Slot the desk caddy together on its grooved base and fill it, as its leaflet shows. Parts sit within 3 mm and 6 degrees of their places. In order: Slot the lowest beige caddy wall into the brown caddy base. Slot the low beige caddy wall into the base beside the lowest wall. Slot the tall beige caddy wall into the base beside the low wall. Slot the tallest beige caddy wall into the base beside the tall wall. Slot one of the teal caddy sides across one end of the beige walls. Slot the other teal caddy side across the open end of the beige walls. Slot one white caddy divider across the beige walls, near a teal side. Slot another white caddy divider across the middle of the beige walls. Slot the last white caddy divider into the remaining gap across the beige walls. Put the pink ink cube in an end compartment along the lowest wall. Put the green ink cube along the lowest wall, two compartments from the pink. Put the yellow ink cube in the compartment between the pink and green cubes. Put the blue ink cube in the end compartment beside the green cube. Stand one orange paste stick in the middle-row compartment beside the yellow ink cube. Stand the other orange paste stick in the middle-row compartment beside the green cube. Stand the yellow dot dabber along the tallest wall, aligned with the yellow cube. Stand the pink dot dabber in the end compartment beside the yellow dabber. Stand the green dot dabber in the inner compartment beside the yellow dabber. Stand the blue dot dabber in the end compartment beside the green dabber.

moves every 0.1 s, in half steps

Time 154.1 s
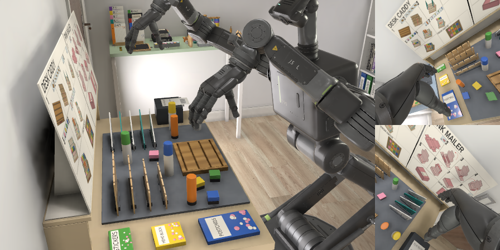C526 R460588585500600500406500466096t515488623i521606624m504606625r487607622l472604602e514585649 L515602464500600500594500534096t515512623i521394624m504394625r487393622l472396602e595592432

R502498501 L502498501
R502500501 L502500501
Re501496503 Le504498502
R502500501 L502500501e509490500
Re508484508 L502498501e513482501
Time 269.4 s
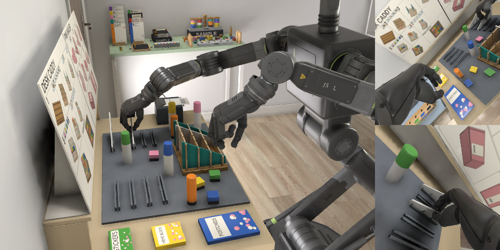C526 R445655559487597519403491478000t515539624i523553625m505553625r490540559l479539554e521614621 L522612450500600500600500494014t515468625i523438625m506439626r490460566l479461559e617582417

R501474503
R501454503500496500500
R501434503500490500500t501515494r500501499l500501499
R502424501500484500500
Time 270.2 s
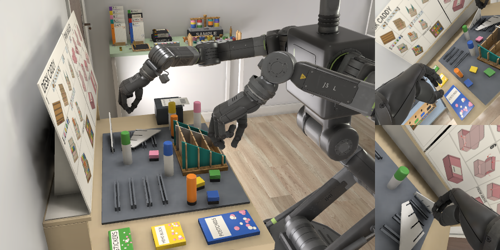C526 R445636559484597517408491463000t515544622i523552624m505549624r490542556l478542551e519605625 L523612450500600500600500494014t515468625i523438625m506439626r490460566l479461559e617582417

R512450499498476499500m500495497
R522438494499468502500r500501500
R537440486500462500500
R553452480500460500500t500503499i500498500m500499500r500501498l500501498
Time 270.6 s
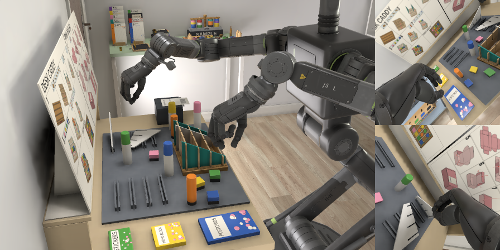C526 R449625557481597513417491445000t516544622i523552624m506549624r490543556l478542551e519601629 L522612450500600500600500494014t515468625i523438625m506439626r490460566l479461559e617582417

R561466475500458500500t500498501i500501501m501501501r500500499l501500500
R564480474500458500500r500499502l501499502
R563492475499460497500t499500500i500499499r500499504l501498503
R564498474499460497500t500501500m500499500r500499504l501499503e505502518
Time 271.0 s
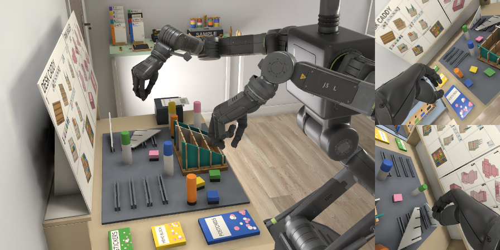C526 R461621551478597507436491424000t516542623i523553625m507551625r490542557l478541552e520601632 L523612450500600500600500494014t515468625i523438625m506439626r490460566l479461559e617582417

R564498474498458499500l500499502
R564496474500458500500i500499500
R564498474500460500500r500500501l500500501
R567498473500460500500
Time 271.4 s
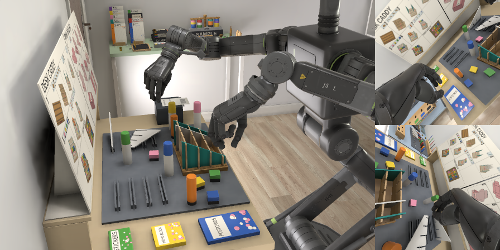C526 R473621545477597501459491409000t516542624i524553625m506550625r490542560l478540554e521602635 L523612450500600500600500494014t515468625i523438625m506439626r490460566l479461559e617582417

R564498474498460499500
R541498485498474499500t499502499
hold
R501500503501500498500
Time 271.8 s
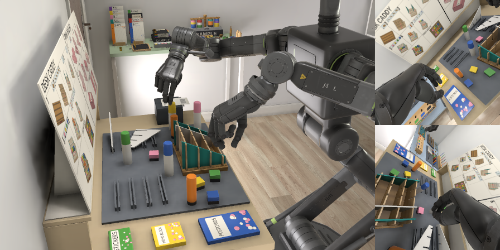C526 R482621541477597496477491403000t516542623i524553625m506550625r490542560l478541554e522603635 L523612450500600500600501494014t515468625i523438625m506439626r490460566l479461559e617582417

hold
hold
R491508505t499500500i500501500m500501499
R477522507503498499500t499488502i501511502m500512502r500500502l500500502
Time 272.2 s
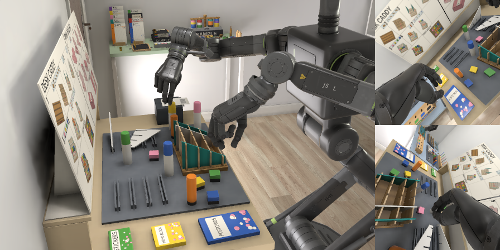C526 R481621541478597497476491403000t516542623i524553625m506551625r490542560l478541554e521603634 L522612450500600500600500494014t515468625i523438625m506439626r490460566l479461559e617582417

R453542512509496495500t499472502i501525502m501527502r500499505
R434558515512494492500t500469501i501527500m500527500l501498503
R421570515516492489500t500477499i499517499r500499503l501498503
R415576515518492488500t500489499i499511499m499512499
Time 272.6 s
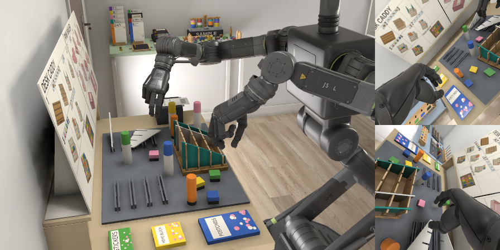C526 R469632544483598503480500402053t515511625i525580626m507579626r490541565l479539558e520605629 L522612450500600500600500494014t515468625i523438625m506439626r490460566l479461559e617582417

R415574515518492488500r500500501
R417572516517492490500l500500501
R427564516514494493500
R442552514511496496500
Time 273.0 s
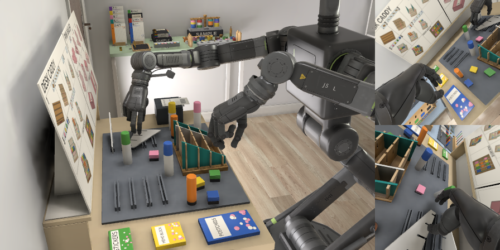C526 R453647547491599514486513402064t515507624i524586626m506586626r490540566l479539559e517605613 L522612450500600500600500494014t515468625i523438625m506439626r490460566l479461559e617582417

R460538511505498498500
R474526508
R487522505
R494520504
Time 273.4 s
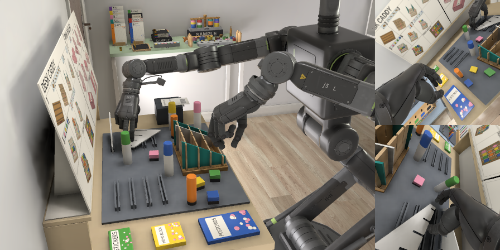C526 R447654548492598517487515402064t515507625i524586626m506586626r490541566l479539560e517604603 L523612450500600500600500494014t515468625i523438625m506439626r490460566l479461559e617582417

R499512502
hold
hold
hold
R503504503
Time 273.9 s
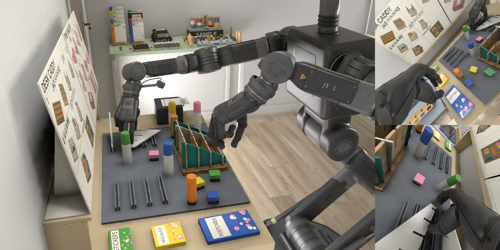C526 R446656548492598517487515402064t515507625i524586626m506586626r490541566l479539560e517605603 L523612450500600500600500494014t515468625i523438625m506439626r490460566l479461559e617582417

R501512503
R501518503
R499518502
R501518503
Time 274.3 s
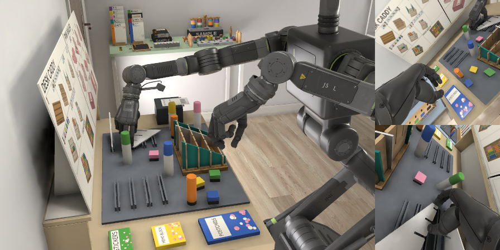C526 R446659548492598517487515402064t515507625i524586626m506586626r490541566l479539560e518606602 L522612450500600500600500494014t515468625i523438625m506439626r490460566l479461559e617582417

R503514503
R505508509
R504500515500498500500
R508498517501496498500
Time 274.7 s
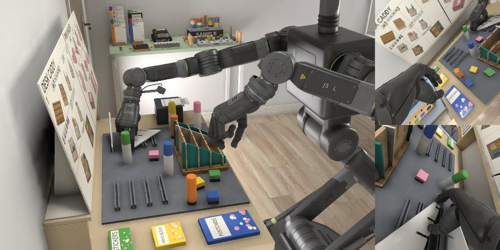C526 R447661549491598517487515402064t515507625i524586626m506586626r490541566l479539560e518608603 L522612450500600500600500494014t515468625i523438625m506439626r490460566l479461559e617582417

R512498516499492497500
R515498520500490496500
R516498522500488496500
R517498525501486494500
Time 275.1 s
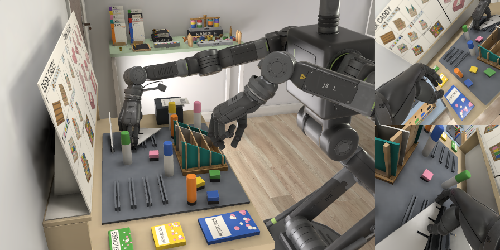C526 R449661553493598516494516401064t515507625i524586626m506586626r490541566l479539560e518608606 L522612450500600500600500494014t515468625i523438625m506439626r490460566l479461559e617582417

R517498525500486496500
R516498524500488496500
R514498522500490496500
R509498515
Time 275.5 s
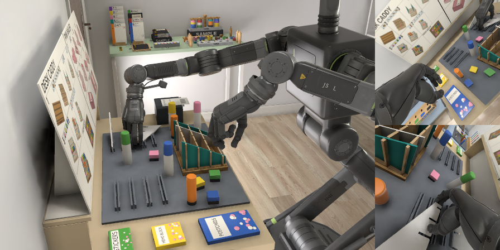C526 R452662557494599515503516401064t515507625i524587626m506586626r490541566l479539560e518609609 L523612450500600500600500494014t515468625i523438625m506439626r490460566l479461559e617582417

R506498507499496497500
R505498504
Ri501497500
hold
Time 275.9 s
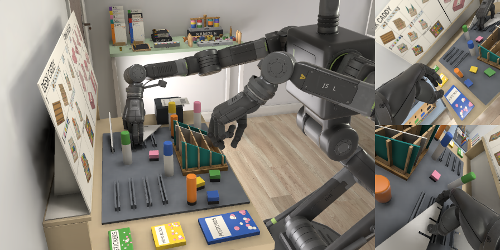C526 R452662558495599515504515401065t515507624i522588626m506586626r490541566l479539560e518609610 L522612450500600500600500494014t515468625i523438625m506439626r490460566l479461559e617582417

R499498502501500498500i502496500
R494496499502500496500
R492496503502498495500i503496499
R500496511502496496500i501498499
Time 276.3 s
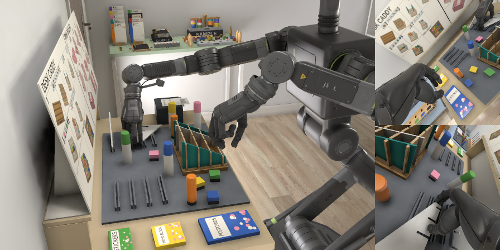C526 R451661558498599516505516401063t515507625i525584625m506586626r490541566l479539560e518607605 L523612450499600500600501494014t515468625i523438625m506439626r490460566l479461559e617582417

R507498518500494500500i500501500
R510498522499494502500i499502501
R509498524500494500500
R509498524500492500500
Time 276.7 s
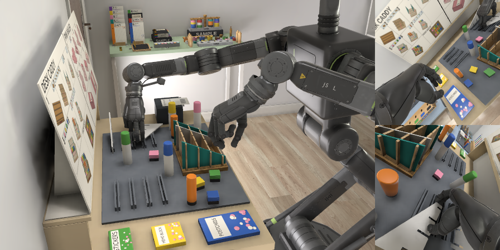C526 R452661562497599516509516402064t515507625i524586626m506586626r490541566l479539560e518608609 L523612450500600500600500494014t515468625i523438625m506439626r490460566l479461559e617582417

R510498522500492500500
R508498521498492499500
R505498518
hold
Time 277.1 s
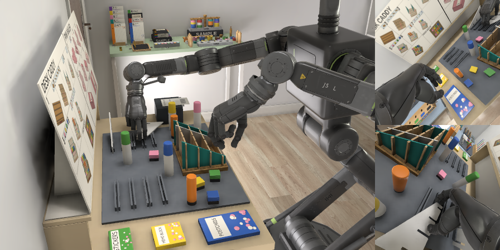C526 R453661565496599515514515402064t515507625i524586626m506586626r490541566l479539560e518609612 L523612450500600500600500494014t515468625i523438625m506439626r490460566l479461559e617582417

R504498502
R502496495
R504490491
R503482488e496486494
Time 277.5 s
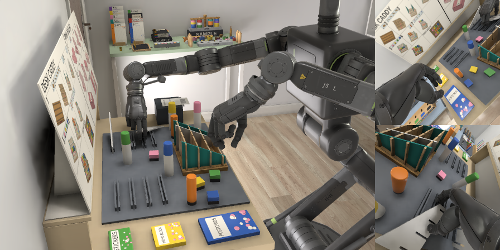C526 R454661564497599515514515402064t515507625i524586626m506586626r490541566l479539560e518609612 L522612450500600500600500494014t515468625i523438625m506439626r490460566l479461559e617582417

R505476489
R504470491
R504476495500500500500
hold
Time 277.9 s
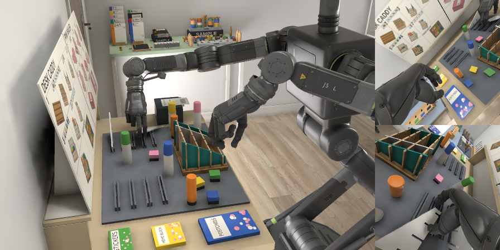C526 R454656562496599515514516402064t515507625i524586626m506586626r490541566l479539560e518606612 L523612450500600500600500494014t515468625i523438625m506439626r490460566l479461559e617582417

hold
hold
R503498499505498502500t500502500i500498500m500497500
R503500497511494505500i499500500m500499500
R504500495515492506500t500508500i499497500m500496499r500500498l500501499
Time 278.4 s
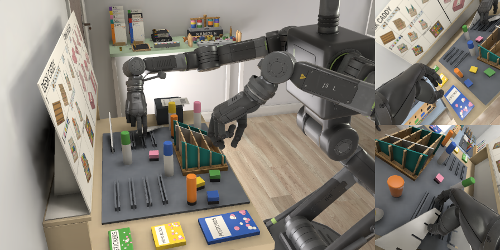C526 R454656561495598519515519403062t515508625i524585626m506585626r490541566l479539560e517605611 L522612450500600500600500494014t515468625i523438625m506439626r490460566l479461559e617582417

R504502495515494505500t500504500i500497500m500495500r499500500l500501500
R504500495515494505500t500504500i500497500m500495500
R504502495515494505500t500504500i500494500m500495500r500500501l500500501
R504502495515494506500i500496500m500495500
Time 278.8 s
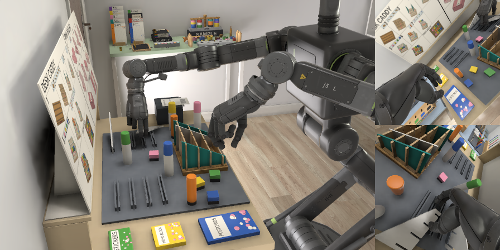C526 R454657560491595529518530406051t515514625i523581626m506579625r490541566l478539560e517604607 L522612450500600500600500494014t515468625i523438625m506439626r490460566l479461559e617582417

R504502495515494506500t500504500i500495500m500495500
R503502497515492506500t500504500i500495500m500495500
R504502495514492504500t500504500i500494500m500495500
R506502496514494504500t500504500i500494500m500495500
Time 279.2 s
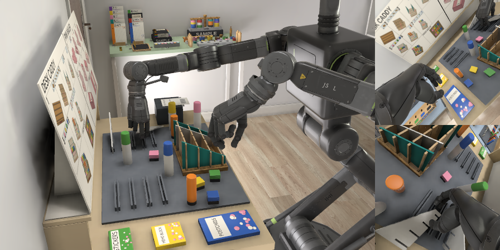C526 R455657560485591538522540411039t515519625i523574626m506572625r490541566l478539560e517603604 L523612450500600500600500494014t515468625i523438625m506439626r490460566l479461559e617582417

R504500495515494506500t500504500i500494500m500495500
R503502497515494506500t500505500i500494500m500495500
R504502495515494506500t500505500i500493500m500495500
R505502498515494505500t500505500i500494500m500495500
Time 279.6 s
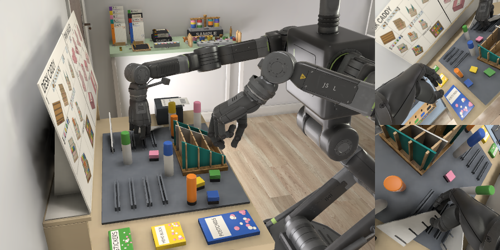C526 R455658559481587546523550416027t515525625i523566626m506566625r490541566l478539560e517603601 L523612450500600500600500494014t515468625i523438625m506439626r490460566l479461559e617582417

R506502496515492505500t500505500
R504502495515494506500t500502500m500499500
R503502497513494506500t500506499i500497499m500497499r500500499l501500499
R503500499509496504500t500503500i500500499m501500500r500499500l501500500
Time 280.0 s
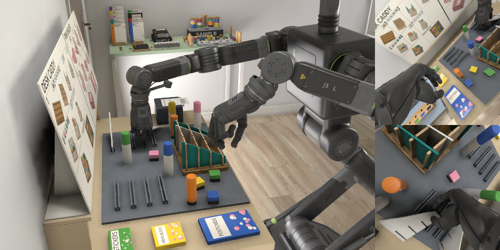C526 R455659558475581554525559423018t515529624i523562626m506562625r490541566l479539560e518602597 L523612450500600500600500494014t515468625i523438625m506439626r490460566l479461559e617582417

Ri500501500
Rm500501500
hold
Rr500501500
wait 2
R504500502
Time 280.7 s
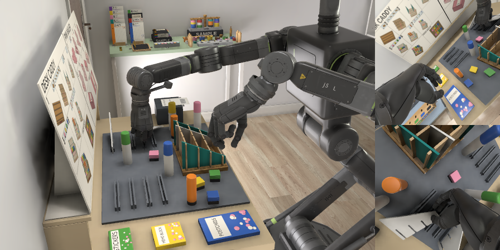C526 R455659558474580555525560424017t515531625i523563626m506562625r490540566l479539560e518602597 L522612450500600500600500494014t515468625i523438625m506439626r490460566l479461559e617582417

hold
hold
hold
R498500510
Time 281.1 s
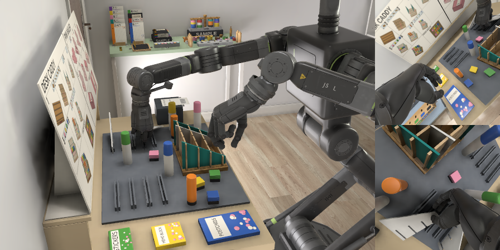C526 R456659558474580555525560424017t515531625i523563626m506562625r490540566l479539560e518602597 L522612450500600500600500494014t515468625i523438625m506439626r490460566l479461559e617582417

R493502516
R490504524
R491504525
R491504525
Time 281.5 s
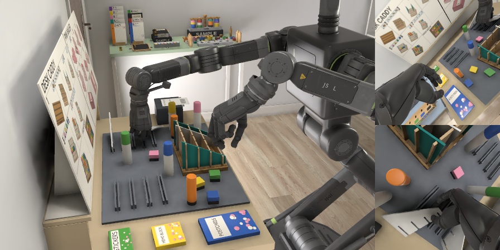C526 R454660562475580555525560424017t515531625i523563626m506562625r490540566l479539560e518603598 L522612450500600500600500494014t515468625i523438625m506439626r490460566l479461559e617582417

R493504521
R496502514
hold
hold
Rt500506500i500494500m500496501
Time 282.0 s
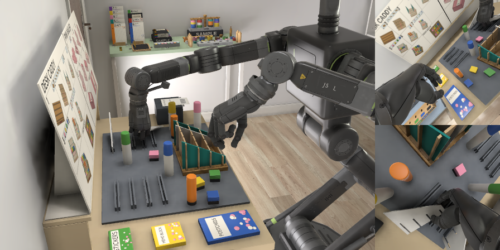C526 R453661564474580555525560424016t515531625i523563626m506562625r490540566l479539560e518603599 L523612450500600500600500494014t515468625i523438625m506439626r490460566l479461559e617582417

hold
Rt500506500i500494500m500495500
Rt500506500i500494500m500494500
Rt500500499i500499499m500494499
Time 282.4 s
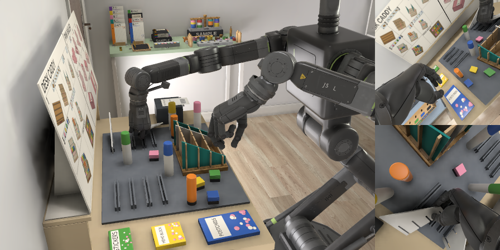C526 R453661564474579555525560424005t515536626i524556626m506557626r490540566l479539560e518603599 L523612450500600500600500494014t515468625i523438625m506439626r490460566l479461559e617582417

Rt500505498i500497499m500498499
Rt501513496i499495498m500497498r500500498l500500498
Rt502519494i498492497m500495497r500500497
R502492505t502519493i498491497m499492496r500500497l500500497
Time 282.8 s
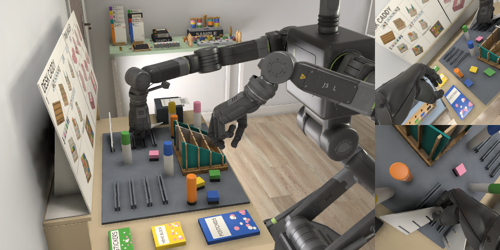C526 R453661564474579555525561425002t515539624i523555625m507556626r490540564l479539558e518603599 L523612450500600500600500494014t515468625i523438625m506439626r490460566l479461559e617582417

R501482507m499491495r500500497
R500474511r500500497l501501498
R499472513r500500497l501501498
R500472515t503517494r500500497l500501498
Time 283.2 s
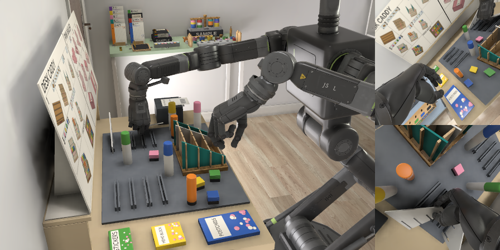C526 R452656566474579555525561425000t515539624i524554625m506555625r490540560l479540555e517601601 L523612450500600500600500494014t515468625i523438625m506439626r490460566l479461559e617582417

R500472515
R498472514r500501497l500500498e498482510
R498474514e498480510
R498474514m499493497l500501498
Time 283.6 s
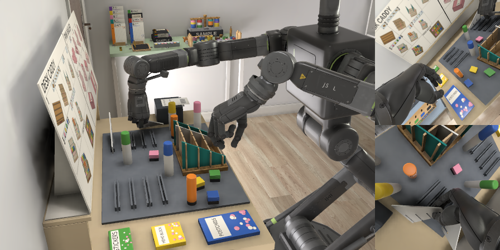C526 R452651568474579555525560424000t515540624i524554625m506554624r491541557l479541553e516598603 L522612450500600500600500494014t515468625i523438625m506439626r490460566l479461559e617582417

R497476516
R496474518i498492497m500494498r499501499l500501498
R496476518
R496478518
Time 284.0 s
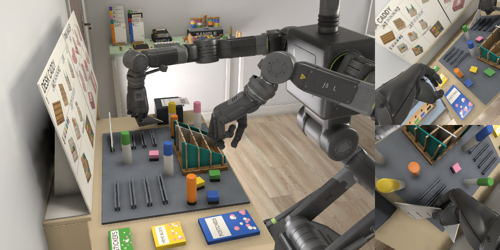C526 R451647571474580555525560424000t516540624i523554625m507554624r490542556l478542551e516596605 L522612450500600500600500494014t515468625i523438625m506439626r490460566l479461559e617582417

R496478518
R497476516
R500472509
R502468505
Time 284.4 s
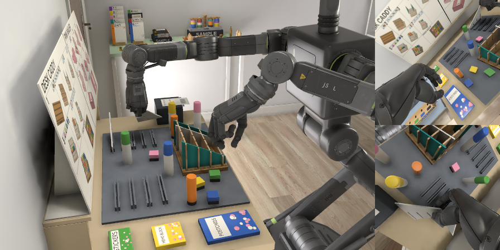C526 R450642573474580555525560424000t516540624i523554625m507554625r490542556l478542551e516594607 L522612450500600500600500494014t515468625i523438625m506439626r490460566l479461559e617582417

R502466501
R501472503
hold
R503494503
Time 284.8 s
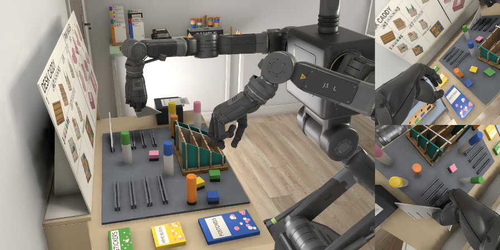C526 R450638573474580555525560424000t516540624i523554625m507554625r490542556l478542551e516592606 L523612450500600500600500494014t515468625i523438625m506439626r490460566l479461559e617582417

hold
hold
R504482502 L494492515
R506466501 L483484529
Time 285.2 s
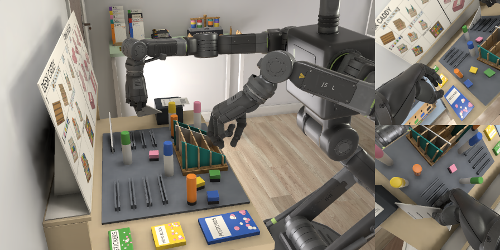C526 R450636573474579555525560424000t516540624i523554625m507554625r490542556l478542551e516591607 L522612451500600500600500494014t515468625i523438625m506439626r490460566l479461559e616582417

R507448499 L468472554
R509440500 L455464572
R510432498 L444456587
R512436499498502499500 L441454590e406454529
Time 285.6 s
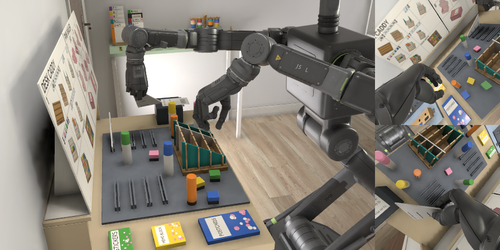C526 R452625572474580555525560424000t516540624i523554625m507554625r490542556l478542551e516586607 L512605465500600500600500494014t515468625i523438625m506439626r490460566l479461559e603577420

R512442499491512496500 L439454593e402450540
R510450498484522493500 L440454592e408452545
R510458498480530491500 L439454593e409456552
R511462494477532492500 L439454593e412456560
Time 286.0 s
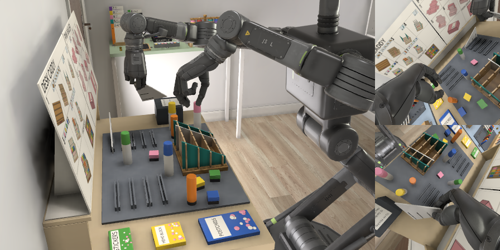C526 R454616571486586549515551415000t516540624i523554625m507554625r490542556l478542551e516581606 L500596483500600500600500494014t515468625i523438625m506439626r490460566l479461559e584567428

R514468493477534492500 L439454593e416458566
R514472493478532490500 L440454592e422458573
R517476492478532490500 L442454592
R517480492478532490500 L443456591
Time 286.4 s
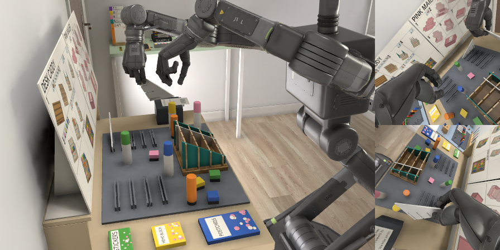C526 R457611569501593536498536407000t516540624i523554625m507554625r490542556l478542551e516580610 L488588502500600500600500494014t515468625i523438625m506439626r490460566l479461559e568558443

R515484491479528493500 L444456587
R512486492484524493500 L447460580
R515486491484526493500 L460468561
R518488488480530491500e502514536 L475478541
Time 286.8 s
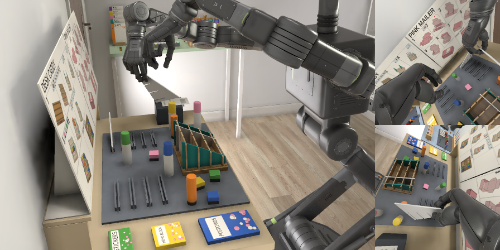C526 R459609566512597523482525405000t516540624i523554625m507554625r490542556l478542551e516583615 L478581516500600500600500494014t515468625i523438625m506439626r490460566l479461559e557554459

R519488487477532492500 L489488519
R519488487475532491500
R517490486475532491500
R517494486478534490500 L503498497
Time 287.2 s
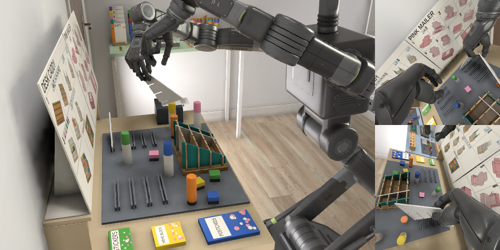C526 R463607563520598503462511408000t515540624i523554625m507554625r490542556l478542551e517588624 L477580518500600500600500494014t515468625i523438625m506439626r490460566l479461559e556553462

R517494486478534490500
R517496486478532490500
R517498486476532490500
R517498486476532490500
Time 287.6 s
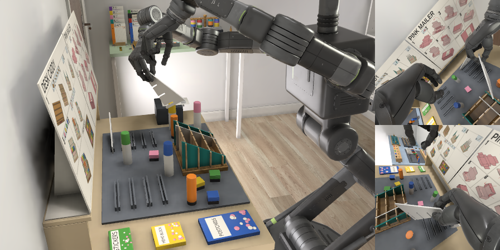C526 R466607559525595483443501418000t515540624i523554625m507554625r490542556l478542551e519594632 L477580518500600500600500494014t515468625i523438625m506439626r490460566l479461559e556553462

R517500486478534490500
R518500484477534492500
R518504484477532492500e518528539
R518504484476532490500
